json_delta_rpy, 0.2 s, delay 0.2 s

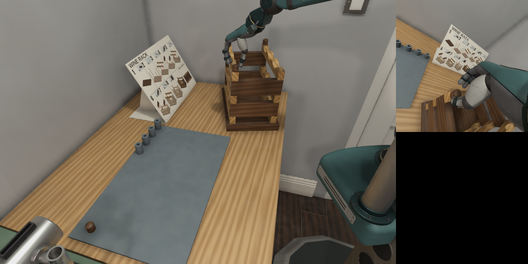R 483 388 1058, 0 0 -100, 75 66 0, 36, tips 15 21 124, 21 72 125, 4 72 125. Base. Camera -383 587 1403, 80 -5 -60, -9 -100 -3

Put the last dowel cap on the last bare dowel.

{"arm": {"position": {"x": 0.1, "y": -0.9, "z": 7.8}}}
